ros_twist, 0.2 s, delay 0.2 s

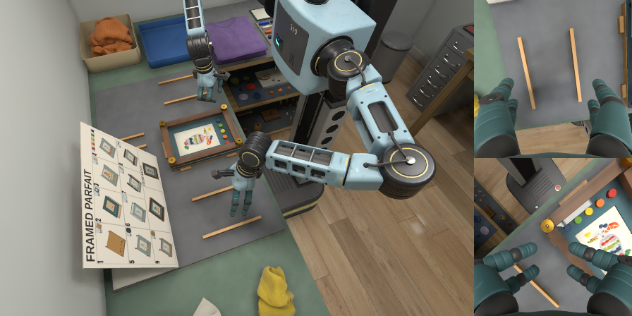R 346 -105 893, -12 10 -99, 63 78 0, 38, tips 19 -27 112, 19 27 112, -19 27 112, -19 -27 112. L 403 313 904, 24 -4 -97, -17 -99 0, 112, tips 19 66 131, 19 -66 131, -19 -66 131, -19 66 131. Base. Camera 510 643 1636, -18 -51 -84, -94 34 -1

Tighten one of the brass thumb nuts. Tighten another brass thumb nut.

right_twist: {linear: {x: -0.039, y: 0.026, z: -0.110}, angular: {x: -0.25, y: -0.49, z: 0.91}}
right_gripper: {position: 0.039}
right_thumb: {thumb_x: 0.000, thumb_y: 0.000, thumb_z: 0.000}
right_index: {index_x: 0.000, index_y: 0.000, index_z: 0.000}
right_middle: {middle_x: 0.000, middle_y: 0.000, middle_z: 0.000}
right_ring: {ring_x: 0.000, ring_y: 0.000, ring_z: 0.000}
left_twist: {linear: {x: 0.053, y: -0.102, z: 0.019}, angular: {x: 0.00, y: 0.16, z: 1.42}}
left_gripper: {position: 0.084}
left_thumb: {thumb_x: 0.000, thumb_y: -0.037, thumb_z: -0.003}
left_index: {index_x: 0.000, index_y: 0.026, index_z: -0.002}
left_middle: {middle_x: 0.000, middle_y: 0.026, middle_z: -0.002}
left_ring: {ring_x: 0.000, ring_y: -0.031, ring_z: -0.002}
cmd_vel: {linear: {x: 0.000, y: 0.000}, angular: {z: 0.00}}
